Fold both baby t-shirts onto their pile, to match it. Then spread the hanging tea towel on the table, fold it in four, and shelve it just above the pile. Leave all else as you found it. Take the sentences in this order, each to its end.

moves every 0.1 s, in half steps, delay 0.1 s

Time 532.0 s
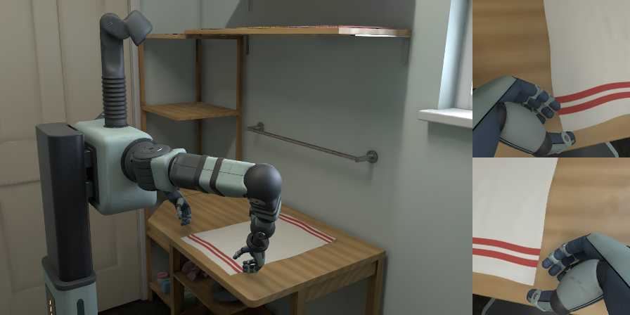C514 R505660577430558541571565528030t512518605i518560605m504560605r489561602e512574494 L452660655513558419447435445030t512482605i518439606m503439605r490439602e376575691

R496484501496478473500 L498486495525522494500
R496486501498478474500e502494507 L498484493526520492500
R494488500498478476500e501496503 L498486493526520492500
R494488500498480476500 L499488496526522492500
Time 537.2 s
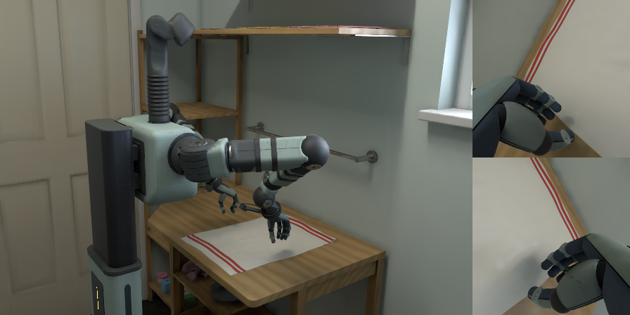C514 R535658612501600501561498579024t513521605i518558605m504558605r489558602e548567543 L494658671501600501404502471025t512479605i518442606m503442605r490442602e432570709

R545496530501506498500e501502511 L544494532501494498500e512504496
R547496531503506497500 L546496533501496498500e518504498
R548498531503506497500 L546496533501496496500e520500496
R550498534501506496500 L548496533503494497500e520500492
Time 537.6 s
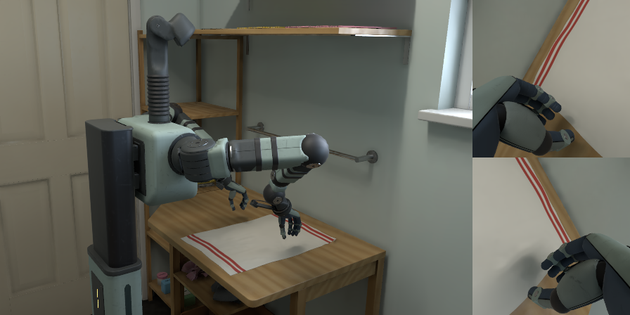C514 R546657620503600503565496576024t513521605i518558605m504558605r489558602e548567546 L505657679503600502406504467025t512479605i518442606m503442605r490442602e434570708

R549496536501506496500m500501500 L549496536503494497500e523504493
R549498536503506497500 L549498536501494496500
R550500534503506497500 L548498533501494496500
R552500533501504498500 L548498531501496498500
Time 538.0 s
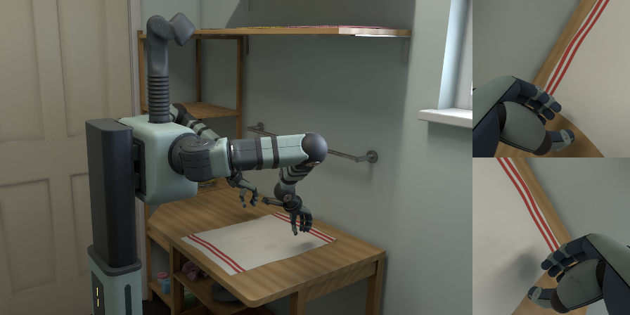C514 R557657628505600504568494573025t513521605i518558605m504558605r489558602e548567551 L516656687505600503407506463025t512479605i518442606m503442605r490442602e439570707

R550500532499502502500 L550500534499498502500
R550502534499502502500 L550504534499498502500
R548506533499502502500 L548506533499498502500
R546508533497502501500 L546508533497498501500
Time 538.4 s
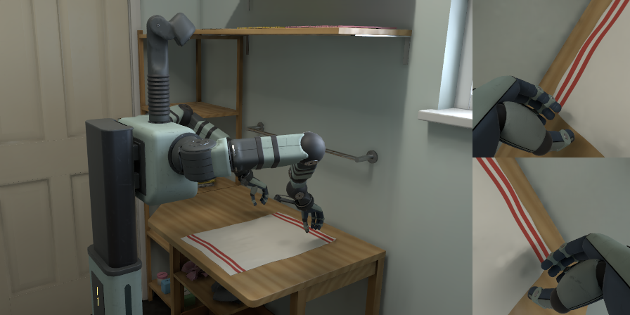C514 R568657635504600503570495571025t513521605i518558605m504559605r489558602e548568558 L527657694504600503408505462025t512479605i518442606m503442605r490442602e445570704

R545510530497502501500 L545510530497498501500
R543512529499502502500 L543512529499498502500
R542512527499502502500 L541512529499498502500
R540514526 L538514526499498502500
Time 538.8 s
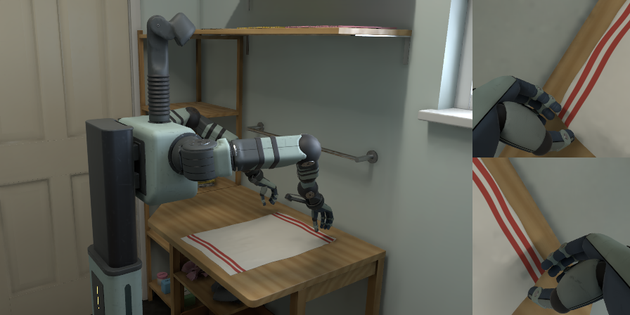C514 R578660642502600502571497571025t513521605i518558605m504559605r489558602e547571566 L536660701503600502408503460025t512479605i518442606m503442605r490442602e453572700

R536512525499500502500 L536512525499498502500
R533512522 L533512522
R529510520499502502500 L531512521499500502500
R525510519 L528512518
